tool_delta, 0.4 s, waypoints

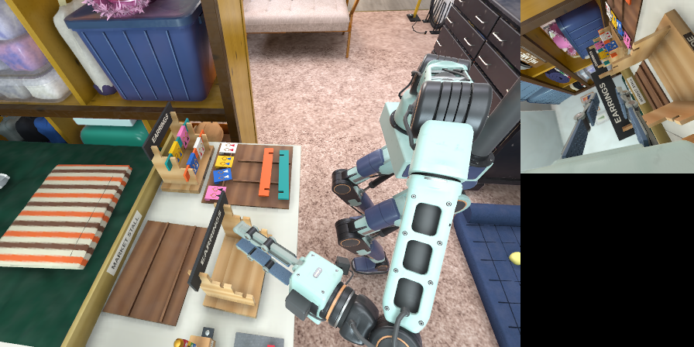R -59 465 217, -77 10 63, -2 98 -19, 40. Base. Camera 642, -5 77 63, 100 7 0

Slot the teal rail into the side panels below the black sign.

R553500498473510544500 B500500500
